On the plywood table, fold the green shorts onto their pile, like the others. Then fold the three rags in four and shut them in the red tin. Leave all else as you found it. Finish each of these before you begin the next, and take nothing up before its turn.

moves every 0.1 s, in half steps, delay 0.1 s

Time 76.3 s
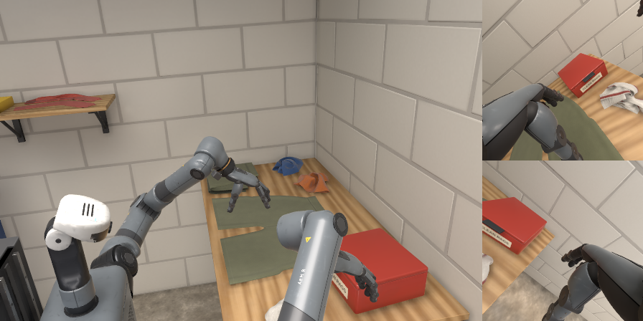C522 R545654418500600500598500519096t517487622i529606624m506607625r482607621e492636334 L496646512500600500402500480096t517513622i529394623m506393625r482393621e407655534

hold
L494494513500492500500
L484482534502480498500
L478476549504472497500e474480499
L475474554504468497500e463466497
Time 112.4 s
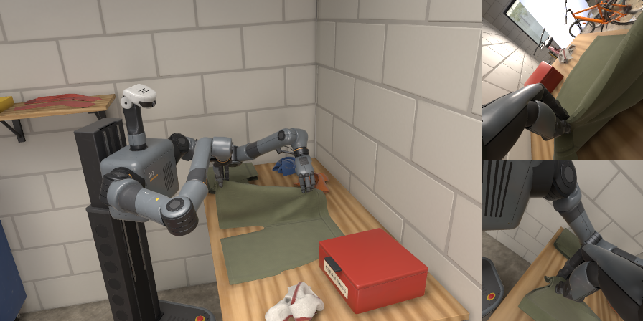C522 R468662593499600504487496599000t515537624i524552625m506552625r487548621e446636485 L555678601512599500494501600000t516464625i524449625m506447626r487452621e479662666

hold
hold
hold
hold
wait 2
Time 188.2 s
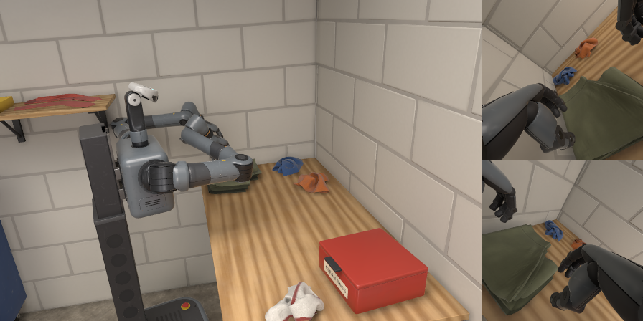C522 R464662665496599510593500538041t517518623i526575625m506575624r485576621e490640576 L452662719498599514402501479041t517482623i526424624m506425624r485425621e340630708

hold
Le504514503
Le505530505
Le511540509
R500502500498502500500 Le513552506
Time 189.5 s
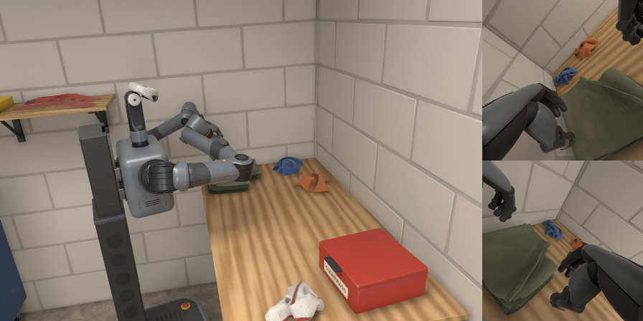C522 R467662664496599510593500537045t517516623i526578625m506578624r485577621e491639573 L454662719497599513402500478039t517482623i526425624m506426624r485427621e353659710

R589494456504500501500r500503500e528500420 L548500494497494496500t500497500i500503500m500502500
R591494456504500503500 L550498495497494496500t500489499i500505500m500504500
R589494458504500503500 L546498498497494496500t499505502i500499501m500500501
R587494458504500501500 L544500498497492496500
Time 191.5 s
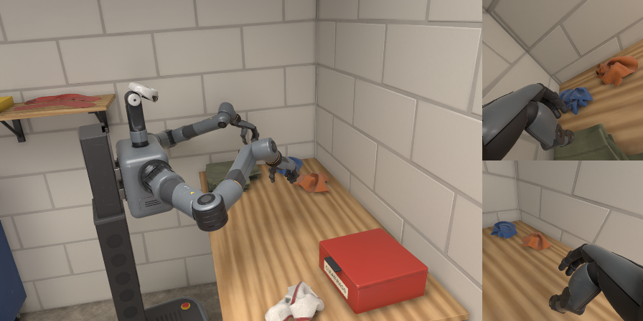C522 R531660586485591538593500537050t517513623i527580625m506580624r484580621e464633484 L505663714508600504412509454034t517479624i526428625m506428625r485428621e396652716

R523498412511500505500e439456466 L537520491502490498500
R512498422511500505500e452506472 L533520492502490498500
R508500422511500507500e465564477 L531520492501490496500
R510500408513500506500 L535522491501490496500
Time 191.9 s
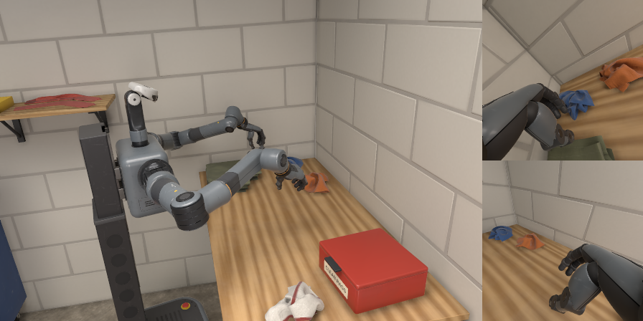C522 R534659568482587546593500538050t517513623i527580625m506580624r484580621e453634478 L512667713509599506416511447034t517479624i526428625m506428625r485428621e404655713

R511500400513500506500 L537524491502490498500
R508500396513500506500 L539526489502488498500
R509498400513500508500 L539524491504488497500
R509500400513500508500 L537524491504488497500
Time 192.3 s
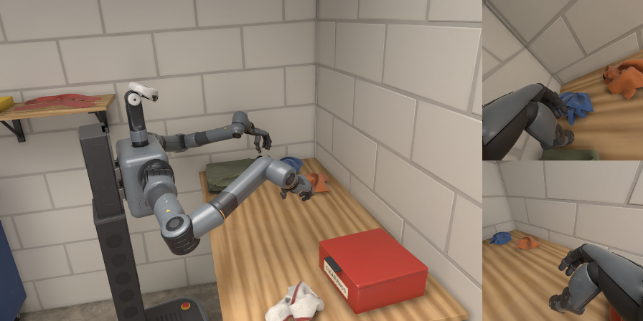C522 R536659547478581555593499537050t517513623i527580625m506580624r484580621e445648476 L521673710510599508421513441034t517479624i526428625m506428625r485428621e412657709

R511500402513500508500 L539524491502488498500
R511500400513500506500e492520501 L539526491502488498500
R511498400513498506500e498510502 L539524489501488496500
R509500400515498506500e504506503 L539524489501488496500
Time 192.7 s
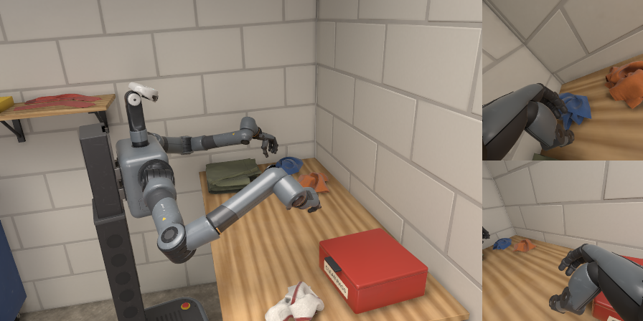C522 R538658525475573563593500537050t517513623i527580625m506580624r484580621e443653476 L529678708511599510427515434034t517479624i526428625m506428625r485428621e420659704

R509498402515500506500 L539524491502490498500
R509500402513500508500 L539526491502490498500
R507498416511500507500 L533522492502490498500
R504498457506500503500 L518512496502494498500
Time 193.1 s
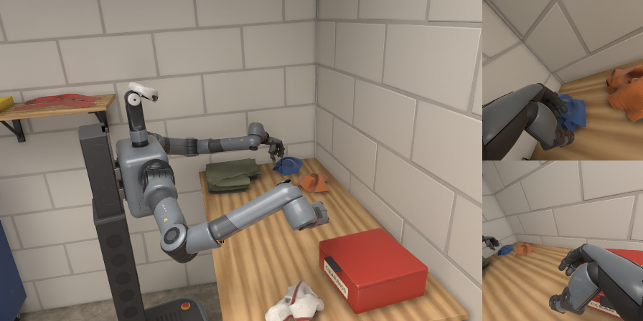C522 R539658505472565571593500537050t517513623i527580625m506580624r484580621e447653477 L538683706511599512432517428034t517479624i526428625m506428625r485428621e427660698

R501498490 L504502499
hold
hold
hold
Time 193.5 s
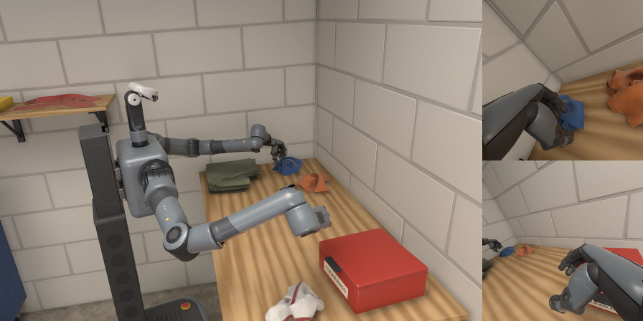C522 R539657504471564571593500537050t517513623i527580625m506580624r484580621e447653477 L538684706512598513433518428034t517479624i526428625m506428625r485428621e428660698

L512516511498502502500
L521530523497504504500
L528538527497504504500
L528536527496504503500
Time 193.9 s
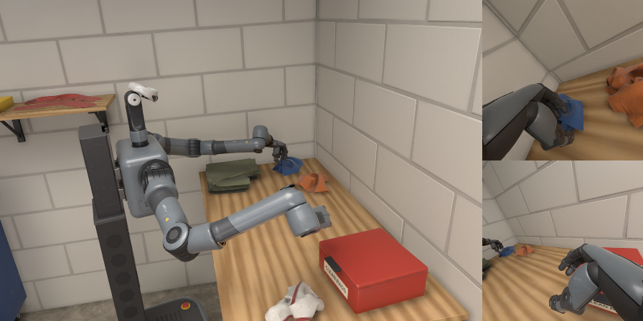C522 R539658504471564571593500537050t517513623i527580625m506580624r484580621e447653477 L542689710509599511431514429034t517479624i526428625m506428625r485428621e430659696

L528536527494504503500
L526534525496504503500
L523536523496502503500
R500500500 L521542521498502502500
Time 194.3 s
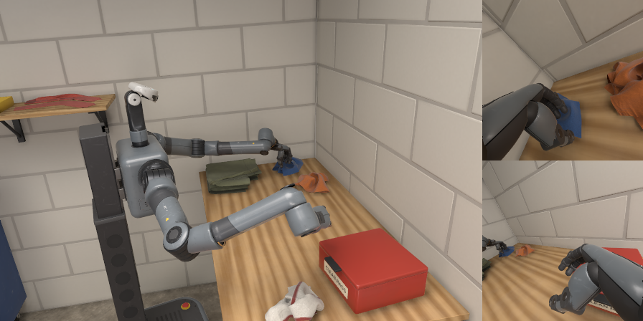C522 R539658504471564571593500537050t517513623i527580625m506580624r484580621e447653477 L547697715507600507429510430034t517479624i526428625m506428625r485428621e435658691

L516546514
L509546509
L504528503
hold
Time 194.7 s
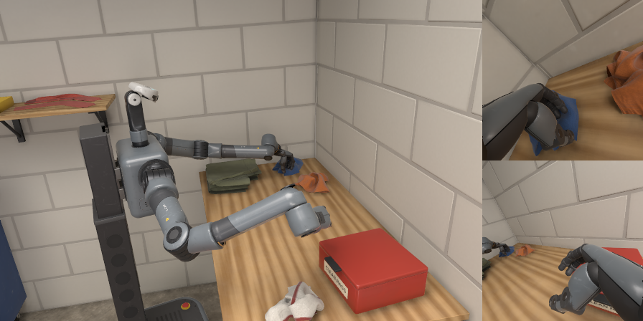C522 R540658504471564571593500537050t517513623i527580625m506580624r484580621e447653477 L550705717506600507428509431034t517479624i526428625m506428625r485428621e438659686

L498500500
L498500500498500500500
hold
L500500500500500500500
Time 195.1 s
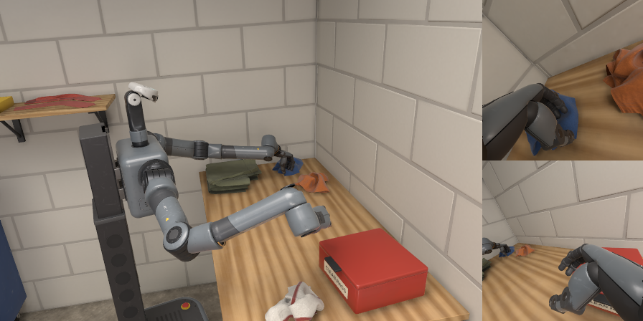C522 R540658504471564571593500537050t517513623i527580625m506580624r484580621e447653477 L550706717506600506428509431034t517479624i526428625m506428625r485428621e438659686

hold
hold
L500506502
L500510502
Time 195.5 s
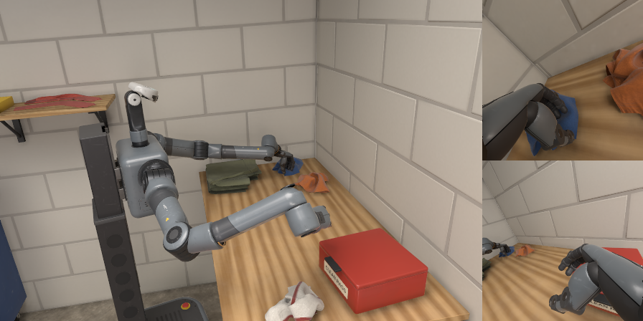C522 R539658504471564571593500537050t517513623i527580625m506580624r484580621e448653477 L550706717507600507428509431034t517479624i526428625m506428625r485428621e438659686

L500512500
L500512498
L500514498
L500512500
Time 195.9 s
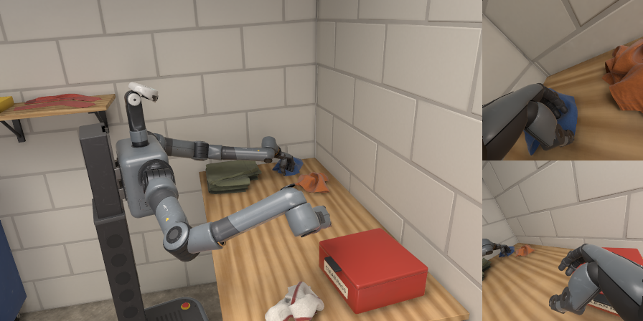C522 R539658504471564571593500537050t517513623i527580625m506580624r484580621e448653477 L550708717507600507428509431034t517479624i526428625m506428625r485428621e439660685

hold
hold
L503510504t500498500i500501500m500501500r500501500
L503510506t500494500i500505500m500505500r500505500
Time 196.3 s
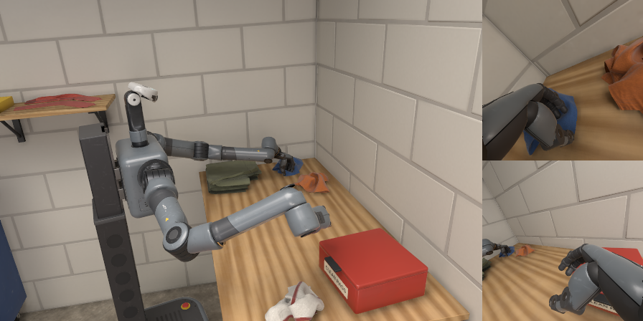C522 R539658504471564571593500537050t517513623i527580625m506580624r484580621e447653477 L550708717507600506428509431034t516479624i526428625m506428625r485428621e439660685

L505510505
L505510507t501493500i500505500m500505500r500505500
L505510509t501493500i500505500m500505500r500505500
L505510509t501493499i500505500m500505500r500505500
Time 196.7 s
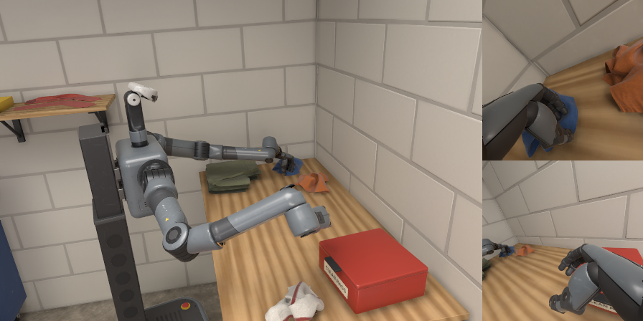C522 R539658504471564571593500537050t517513623i527580625m506580624r484580621e447653477 L551708718507600506428509431024t516475624i525434625m506435625r486434621e440659684

L505510507502500498500t501492499i500505500m500505500r500505500
L505510507t500493499i499505500m500505500r500505500
L505510507i499505500m500505500r500505500
L505510507502500500500t500495500i499506500m500505500r500505500
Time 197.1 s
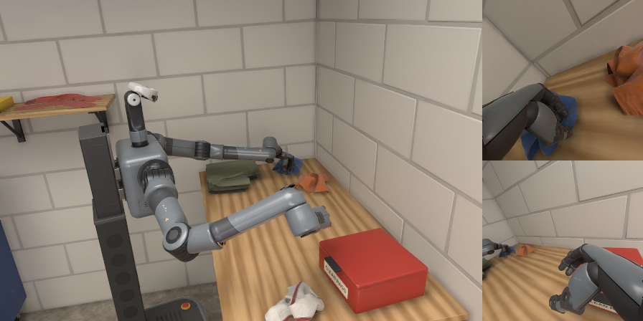C522 R539658504471564571593500537050t517513623i527580625m506580624r484580621e447653477 L552708719508599507428510431012t516469624i525441625m506441625r486441621e442658682

Lt500495500i499506500m500505500r500505500
L503510506t500495500i499506500m500505500r500505500
Lt500494500i499506500m500505500r500505500
Lt500493500i499507499m500505500r500505500
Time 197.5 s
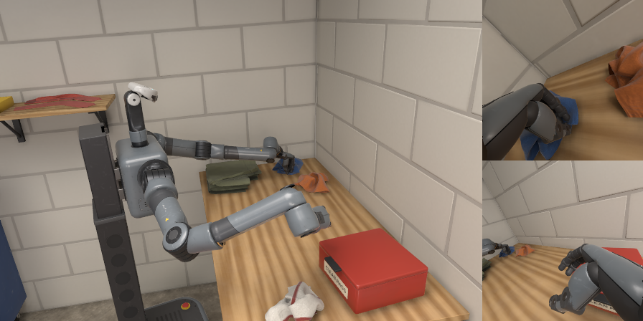C522 R539658504471564571593500537050t517513623i527580625m506580624r484580621e447653477 L552708720508599507428511431003t516466624i524447625m506446625r487447621e442658681

Lt501492499m500506499r500505500
Lt501490499m500506499r500504500
Lt501493498m500503499
Lt502478492i499508496m500507496
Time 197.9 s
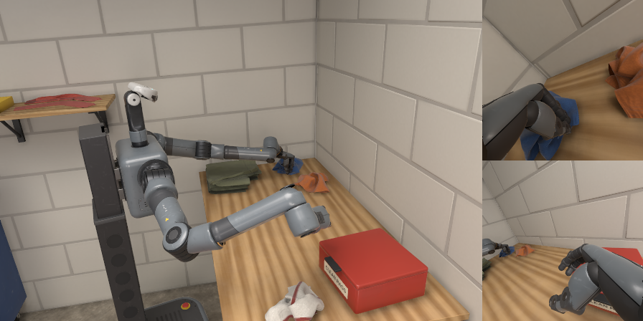C522 R539658504471564571593500537050t517513623i527580625m506580624r484580621e447653477 L553708720508599508428511431000t516465625i523453624m506448626r487452621e442658681

Lt505463483i499516492m500512494
Lt507455475i498521488m500515492
hold
hold
L493486495500502498500t508458476e480502529
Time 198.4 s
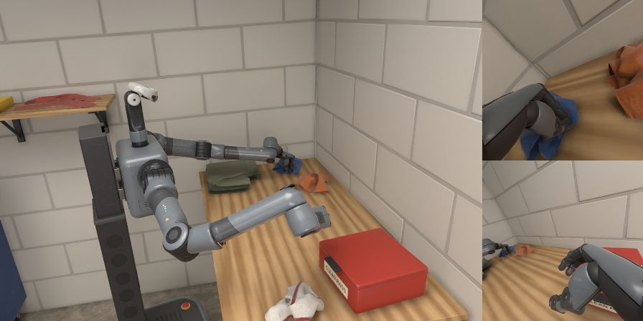C522 R539658504471564571593500537050t517513623i527580625m506580624r484580621e447653477 L553708720508599508428511431000t515461624i523454623m506448625r487452621e442658681

L488460487502506498500
L486444486504510497500
L483438482503510496500
L483440478503510494500
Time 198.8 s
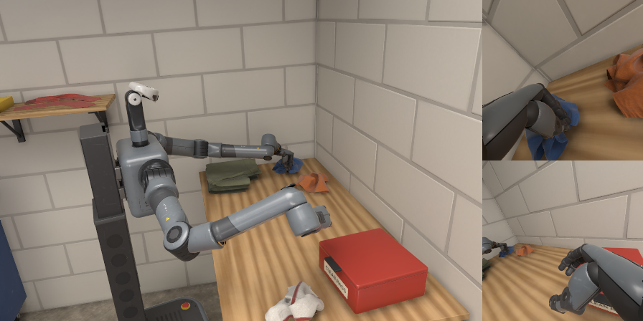C522 R540658504471564571593500537050t517513623i527580625m506580624r484580621e448653477 L550700717510599509425514435000t515460624i523454623m506447626r487452621e435658691

L482446474505512493500
L482448472505514493500
L480448474505512493500
L480446474507512491500
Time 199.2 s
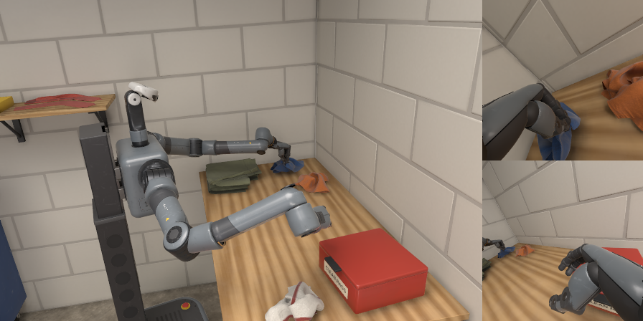C522 R540658504471564571593500537050t517513623i527580625m506580624r484580621e448653477 L547688712517598512421520443000t515460624i523454623m506447626r487452621e428659698

L482450474505512491500e473492526
L488470483503508496500
L495490495
hold
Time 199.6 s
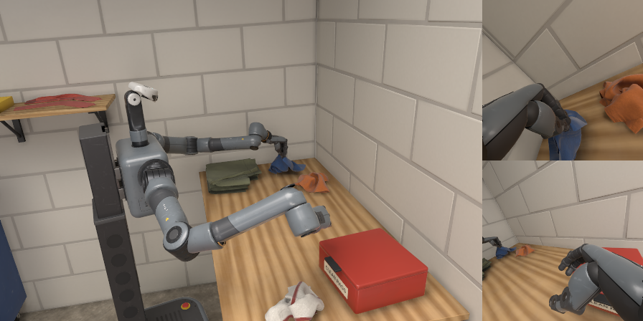C522 R539658504471564571593500537050t517513623i527580625m506580624r484580621e447653477 L544680707522596514418526449000t515460624i523454623m506447626r487452621e425658701

hold
hold
hold
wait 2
L495460491500506498500
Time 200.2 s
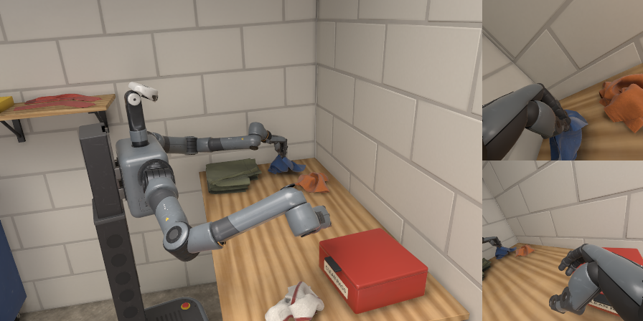C522 R540658504471564571593500537050t517513623i527580625m506580624r484580621e447653477 L544680708522597514418526449000t515460624i523454623m506447626r487452621e425658701

L489418481501512494500
L487398478503514494500
L487404476503516494500
L489402477503516494500e496464515
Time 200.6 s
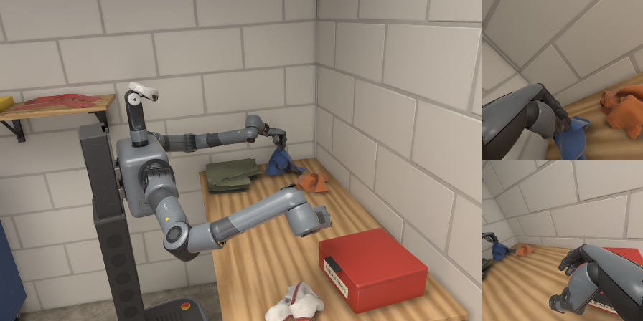C522 R539658504471564571593500537050t517513623i527580625m506580624r484580621e447653477 L542663704527595513415530456000t515460624i523454623m506447626r487452621e423653704

L489404479503516494500e496460515
L487402478503516494500
L486404474503516494500
L489412465503516494500
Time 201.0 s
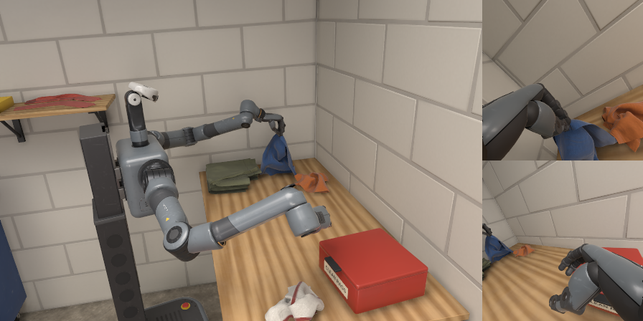C522 R540658504471564571593500537050t517513623i527580625m506580624r484580621e447653477 L540643699533594512412535468000t515460624i523454623m506447626r487452621e423645707

L491424451501516494500
L493440434501516494500
L493448418501518494500
L494452412501518494500
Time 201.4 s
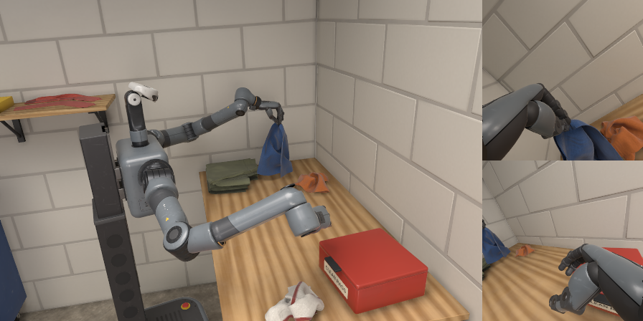C522 R540658504471564571593500537050t517513623i527580625m506580624r484580621e447653477 L538627687539592509411540479000t515460624i523454623m506447626r487452621e426640705

L494454412499518494500
L494454412499518494500e522480485
L495454414501518494500e522474485
L493454414501518494500e526478480
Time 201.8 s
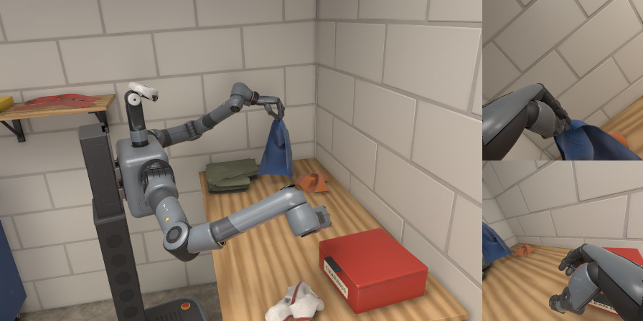C522 R540658504471564571593500537050t517513623i527580625m506580624r484580621e447653477 L537617667544590504411544491000t515460624i523454623m506447626r487452621e431636702

L493452414499518494500
L494454412499518494500
L495456414501518494500
L496464412501518494500
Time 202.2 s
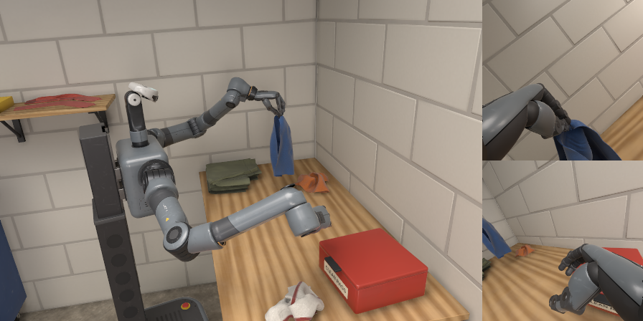C522 R540658504471564571593500537050t517513623i527580625m506580624r484580621e448653477 L536607648548588498412548503000t515460624i523454623m506447626r487452621e437632696

L496472410499516494500
L497484406497512492500
L499492403497510492500
L499496401497512494500
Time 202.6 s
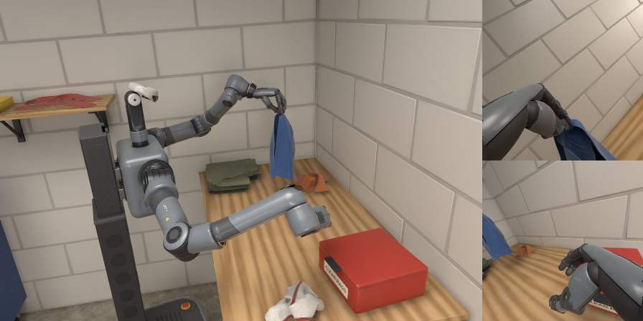C522 R540658504471564571593500537050t517513623i527580625m506580624r484580621e448653477 L535602628552585492416552512000t515460624i523454623m506447626r487452621e444630688

L499494401497512494500e525486460
L497494404497510492500
L497494404499510492500
L499496403499512494500
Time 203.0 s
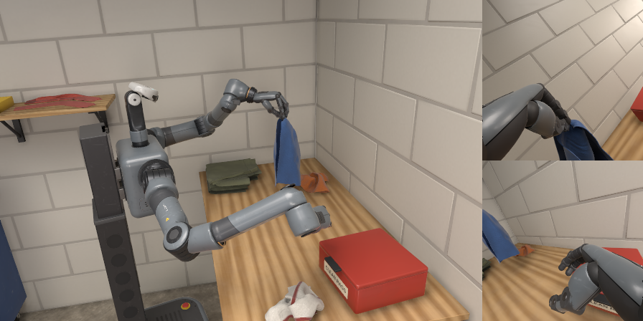C522 R540658504471564571593500537050t517513623i527580625m506580624r484580621e447653477 L535601606555583486419556518000t515460624i523454623m506447626r487452621e449627678

L499496401497512494500
L499494401497512492500
L499494401497510492500
L497494402497510492500
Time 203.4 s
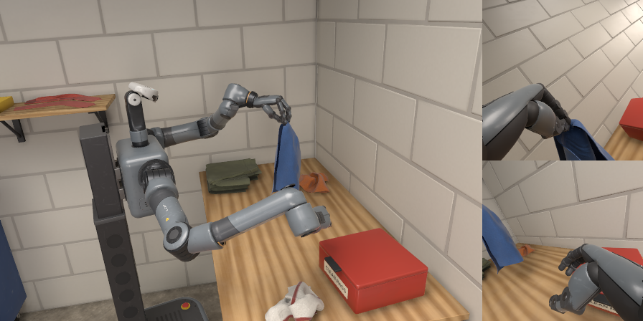C522 R540658504471564571593500537050t517513623i527580625m506580624r484580621e447653477 L535599584557580481424560524000t515460624i523454623m506447626r487452621e454626666

L497496402497512492500e509470450
L499496401499512494500e501448462
L499496403499512494500e500446454
L497494402497512492500e502468441
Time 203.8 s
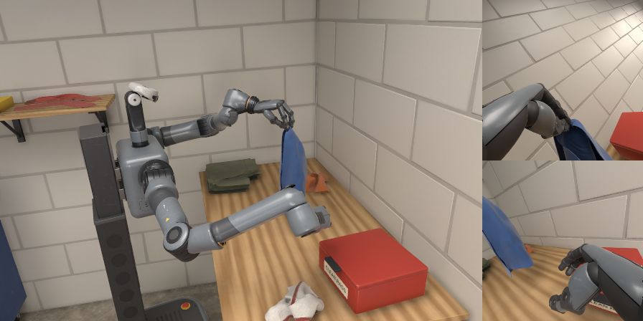C522 R540658504471564571593500537050t517513623i527580625m506580624r484580621e447653477 L535598563559577475429564529000t514460624i523455623m506447626r487452621e455617655

L498494409497510492500e502486437
L498498444
L500500482
L500498502
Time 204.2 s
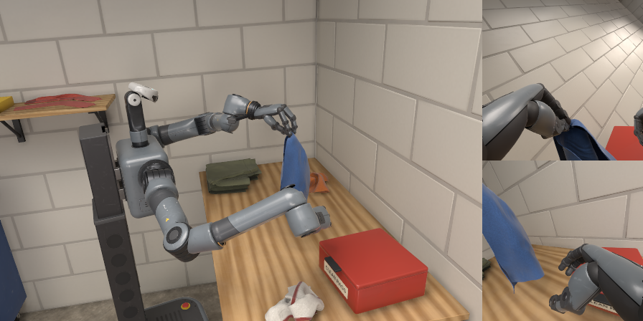C522 R540658504471564571593500537050t517513623i527580625m506580624r484580621e447653477 L535598547560575471433567533000t514460624i523455623m506447626r487452621e455615646

hold
hold
hold
hold
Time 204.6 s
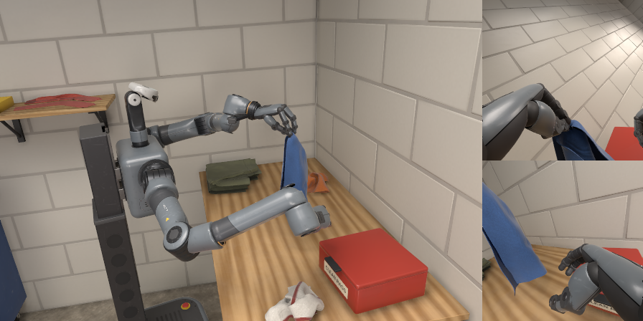C522 R540658504471564571593500537050t517513623i527580625m506580624r484580621e448653477 L535598547560574471433567532000t514460624i523455623m506447626r487452621e455615646

hold
hold
hold
hold
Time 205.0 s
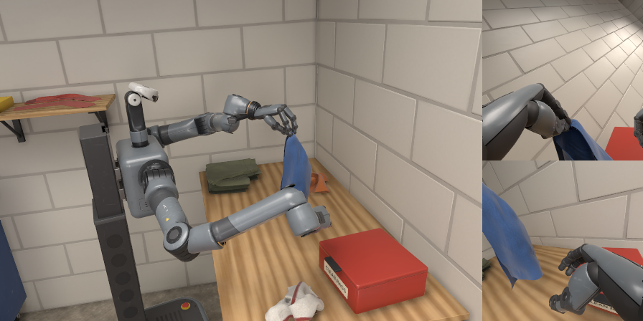C522 R540658504471564571593500537050t517513623i527580625m506580624r484580621e448653477 L535598547560574471433567532000t514460624i523455623m506447626r487452621e455615646

hold
hold
hold
hold
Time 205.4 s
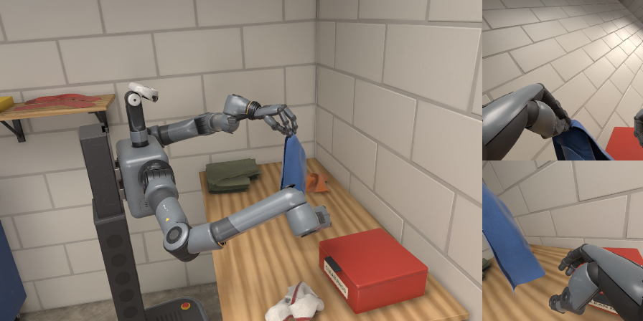C522 R540658504471564571593500537050t517513623i527580625m506580624r484580621e448653477 L535598547560574471433567532000t514460624i523455623m506447626r487452621e455615646

hold
hold
hold
hold
